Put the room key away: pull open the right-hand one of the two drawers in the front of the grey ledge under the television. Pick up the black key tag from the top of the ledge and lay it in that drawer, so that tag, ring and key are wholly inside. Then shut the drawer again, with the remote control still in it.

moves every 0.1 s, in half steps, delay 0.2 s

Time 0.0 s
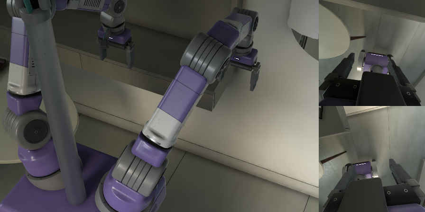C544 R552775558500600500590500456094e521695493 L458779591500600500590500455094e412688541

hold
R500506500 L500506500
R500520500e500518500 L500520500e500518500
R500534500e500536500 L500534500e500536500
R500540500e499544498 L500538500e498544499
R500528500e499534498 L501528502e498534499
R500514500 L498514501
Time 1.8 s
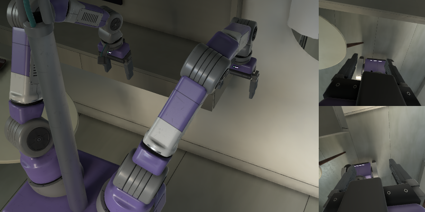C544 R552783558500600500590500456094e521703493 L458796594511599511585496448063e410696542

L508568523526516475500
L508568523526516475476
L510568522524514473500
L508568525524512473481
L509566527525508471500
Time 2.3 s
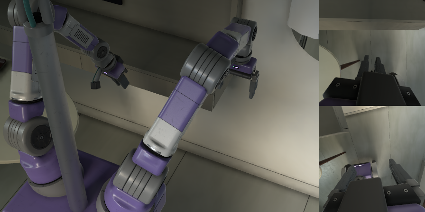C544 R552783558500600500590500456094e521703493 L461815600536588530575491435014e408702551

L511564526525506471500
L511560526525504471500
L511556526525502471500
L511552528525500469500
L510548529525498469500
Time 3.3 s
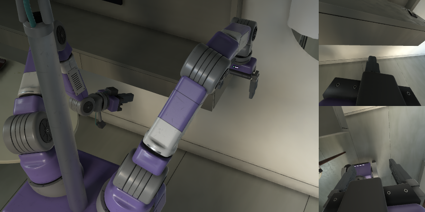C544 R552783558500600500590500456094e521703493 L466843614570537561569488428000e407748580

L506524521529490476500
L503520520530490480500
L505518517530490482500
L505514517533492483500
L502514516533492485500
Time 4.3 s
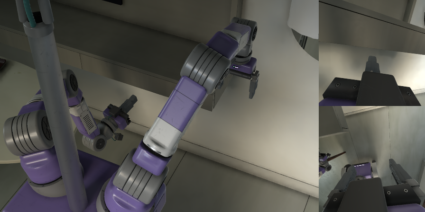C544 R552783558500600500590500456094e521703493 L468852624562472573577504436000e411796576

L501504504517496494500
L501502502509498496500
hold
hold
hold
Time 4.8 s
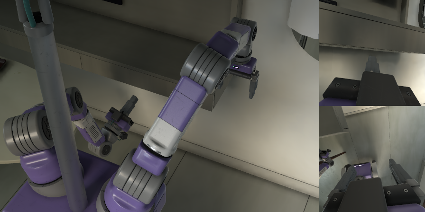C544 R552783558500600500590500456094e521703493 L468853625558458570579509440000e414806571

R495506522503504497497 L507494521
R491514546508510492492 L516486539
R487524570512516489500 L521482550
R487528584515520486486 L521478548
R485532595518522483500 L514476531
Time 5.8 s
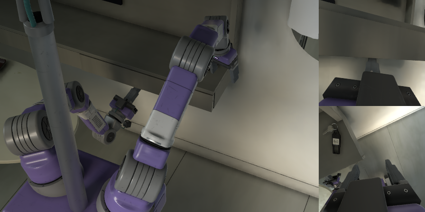C544 R546795593523596518573495432069e512712515 L471846633558459571579508440000e415800574

R484528597518522483500 L455492415502500499500e457488511
R484530597518522483495 L453492409e437500506
R483528593518520483500 L453492409e423512497
R487524584516518483500 L457492414e421520490
R492518564513516486500 L466492432e437518488
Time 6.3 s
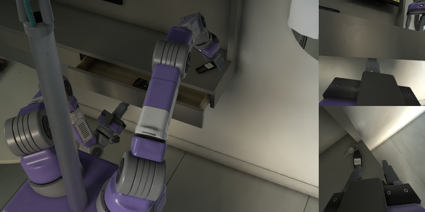C544 R541803619541587526557497418058e499731533 L459846610558460571579509440000e401799576

R495512543510510491500 L478492454e455516487
R497506521507504496500 L490492478e475508492
R500500506503502497497 L498492492
R500498500502500499497
R499498498500500500500
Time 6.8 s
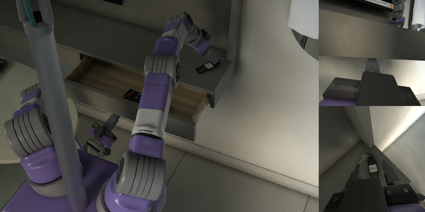C544 R539806629550582529550500413058e495745540 L454846600558460571579509440000e391802573

L500492500
hold
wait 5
R499498498
hold
hold
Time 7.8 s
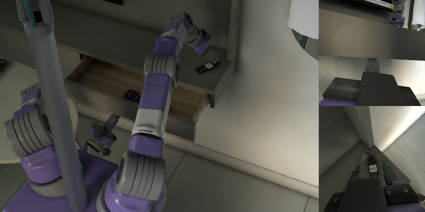C544 R539806629550582529550500413055e495745540 L454846599558460571579509440000e390802573

hold
R505520503500498500500
R510542506500496500500
R510552506500496500500
R503542503
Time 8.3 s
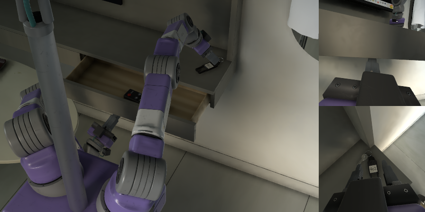C544 R540811630549582529551500414055e496749541 L454846599558460571579509440000e390802573

R500524500
hold
hold
R500498500500500500460
R500498500500500500460
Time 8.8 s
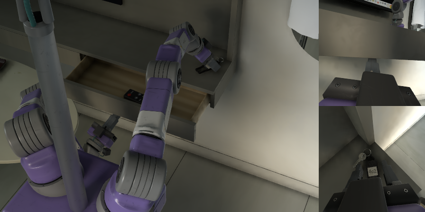C544 R541817630549582530552500415055e496752541 L454846599558460570579509440000e391802573

R499500498500500500460
hold
R499498498500500500460
R500498500500500500490
R500496500500500500490
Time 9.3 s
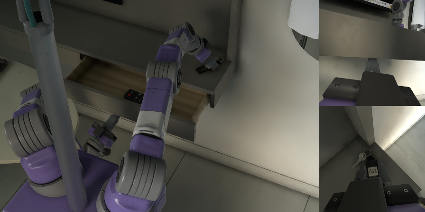C544 R541817630549582530552500415033e496753541 L454846599558460570579509440000e391802573

R499480498500500500490
R499462498
R499456498
R500464500
R500478500
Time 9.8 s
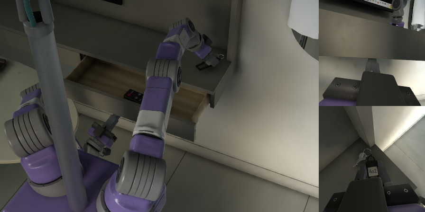C544 R541810630549582530552500415033e496749541 L454846600558460570579509440000e391802573

hold
hold
R499498498
hold
hold
R485498500502492499500 L501500498500500500500
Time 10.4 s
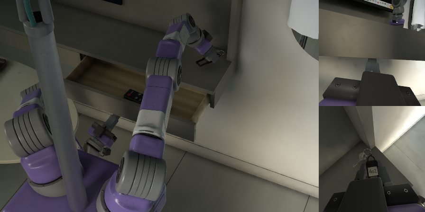C544 R541808630549582529552500415033e496749541 L454846600558460570579509440000e391802573

R471498499502482499500 L501506496496500501500e486506495
R454498499500474500500 L500516492491500504500e480508493
R446502498498468501500 L498524486487500507500e477510492
R438500500500466500500 L492520477487500507500e468508490
R435500498501464502500 L486512469487500507500e457504486
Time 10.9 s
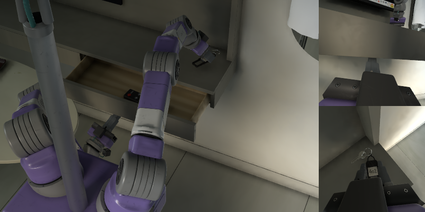C544 R533808630544582537564500423033e493737538 L454848598559464572579508439000e387803572

R435500498501464502500 L482504463487500507500e448500485
R435500498500464500500 L482496463489500505500e451496486
R435500498500464500500 L487484472491502504500e462484496
R435500498500462500500 L492472486491502504500
R437500496500462500500 L497466497493500504500
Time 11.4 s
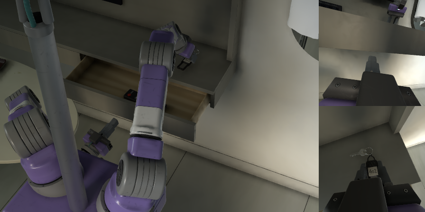C544 R516808630530582550586500449033e492727533 L450849590560475576579505439000e375803568

R435500496498464501500 L501466502
R435500498498464501500 L502468501497500503500
R437502496500464500500 L502470501
R435500496501464502500 L501476502496500501500
R434502494501464502500 L501482502
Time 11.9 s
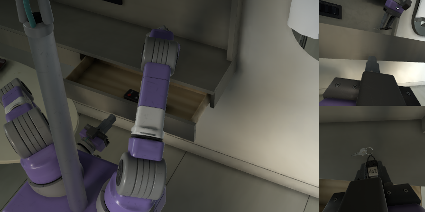C544 R498808629511582556598499482033e495723530 L450840589561482577579504438000e372794571

R437502496500462500500
R434500494500462500500 L500496500500500500500
R434500494500464500500 L500500500
R434500494500464500500
R434502494499464502500
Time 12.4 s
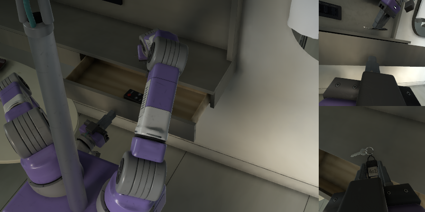C544 R481808627491582557599500516033e500724529 L450837589561483577579504438000e372792572

R436502494499464502500
R436500492500462500500
R434500492500462500500
R436500492500464500500
R436502492501464502500
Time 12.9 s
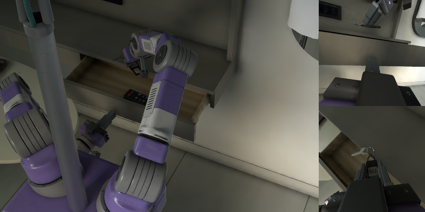C544 R463809625472582550587500549033e505731532 L450837589561483577579504438000e372792572

R436500492501464502500
R436502492500464500500
R438510493500464500500
R444522498500466500500
R467554509500476500500
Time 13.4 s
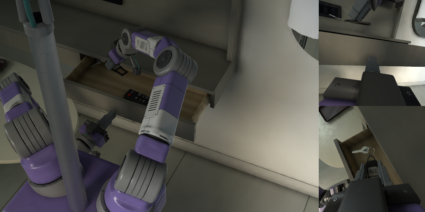C544 R445809622457582537566500575033e503741537 L450837589561483577579504438000e372792572

R490584519501488502500
R502598516501496502500
R502590508
R501570502
R502548501
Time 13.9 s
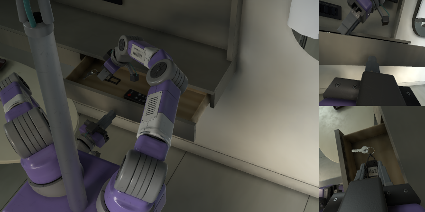C544 R440828625451582530553501585033e498759542 L450837589561483577579504438000e372792572

R502524501
hold
R500498500
hold
R500498500500500500518
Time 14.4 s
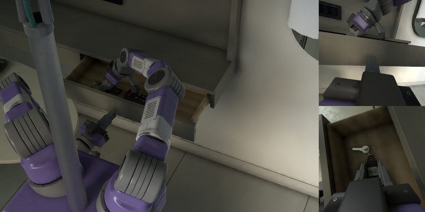C544 R440837625451582530553500585033e497764542 L450837589561483577579504438000e372792572

hold
hold
R500500500
hold
hold
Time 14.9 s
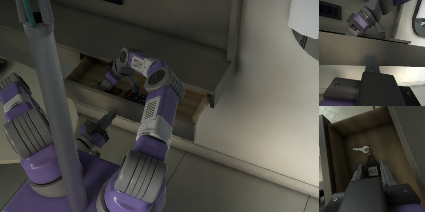C544 R440836625451582530553500585051e497763542 L450837589561483577579504438000e372792572

R500498500
R500482500
R500460500
R500438500
R500422500499500498509e509458494
R500412500e508452490
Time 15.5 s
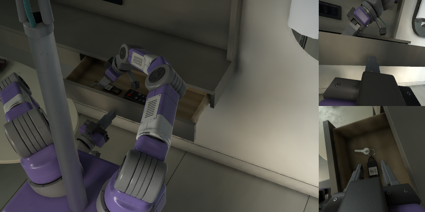C544 R440828625451582531553500585051e498758542 L450837589561483577579504438000e372792572

R500412500500498500533
R498416501
R498422501500500500526
R499440498
R500462500
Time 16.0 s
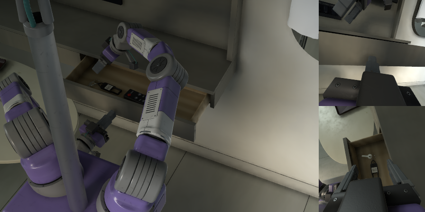C544 R440805625452582531553500585094e498746539 L450837589561483577579504438000e372792572

R500482500
hold
hold
hold
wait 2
R501502502
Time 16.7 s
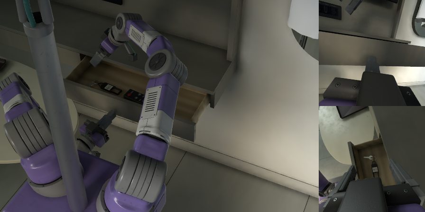C544 R440800625452582531553500585094e498743539 L450837589561483577579504438000e372792572

hold
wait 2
L506500515
L514500531
L526500551
L536500567
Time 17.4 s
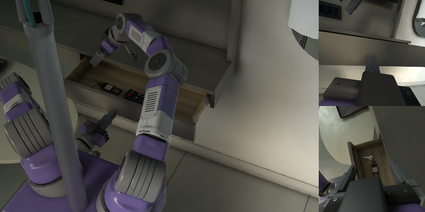C544 R440800625452582531553500585094e498744539 L451837592561483577579503438000e373791572

L541500578
L544500582
L545500583
L545500583
L538500573
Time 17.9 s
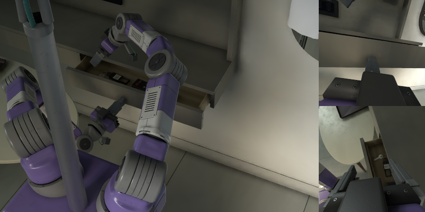C544 R440800625452582531553500585094e498744539 L461837611561483577579504438000e381788576

L532502560
L524502543
L516500531
L508500514
L502500506
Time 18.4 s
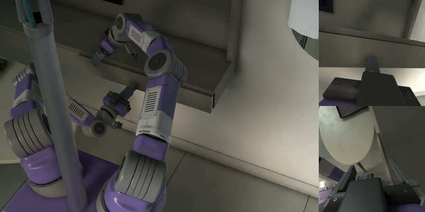C544 R440800625452582531553500585094e498744539 L469837627561483577579503438000e388787578

hold
hold
R509494487 L492500486
R519486470 L481500466500500500530
R531474451 L470500442
R536470439 L462500427500500500540
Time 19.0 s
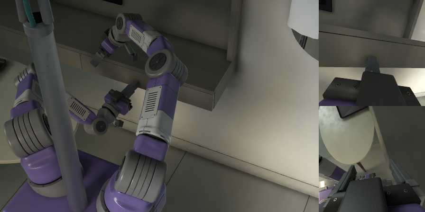C544 R441800623452582531553500585094e502740537 L468837626561483577579503438000e387787578

R537470437 L461500423500500500540
R534472441 L463500429502500499540
R527478454 L471500445502500499540
R519484468 L482500461500500500540
R509492485 L491500482500500500540
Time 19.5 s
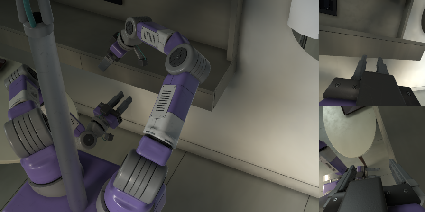C544 R451792608452582531553499585094e515727525 L459837608561483577579504438045e379788576

L497498495500500500527
hold
hold
hold
hold
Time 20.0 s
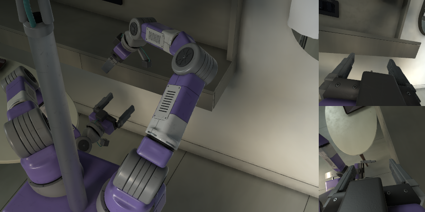C544 R452790605452582531553500585094e517726523 L457837604561483577579504438094e378788575

hold
hold
hold
hold
hold
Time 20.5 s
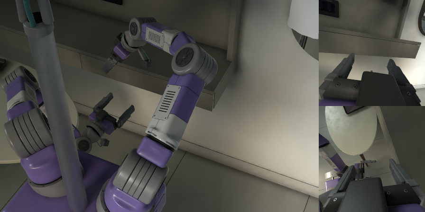C544 R452790605452582531553500585094e517726524 L457837604561483577579504438094e378788575

hold
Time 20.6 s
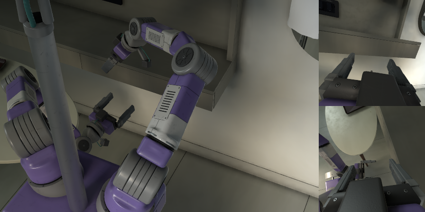C544 R452791605452582531553500585094e517726524 L457837604561483577579504438094e378788575

hold
hold
hold
hold
hold
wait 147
done
